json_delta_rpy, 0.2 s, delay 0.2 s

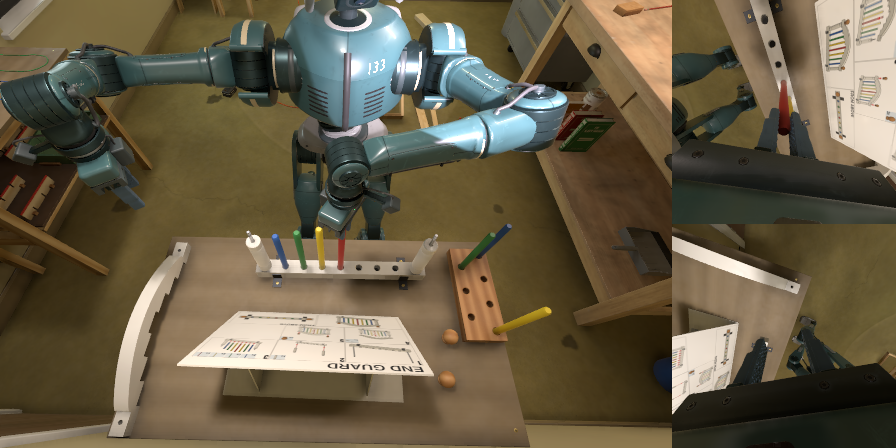R 387 -413 331, -1 0 -100, -87 -50 1, 48. L 416 -3 246, 1 0 -100, 87 -50 1, 15. Base. Camera 726 -16 807, -50 0 -87, -2 100 1

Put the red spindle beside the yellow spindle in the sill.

{"left": {"grip": 0.27}}
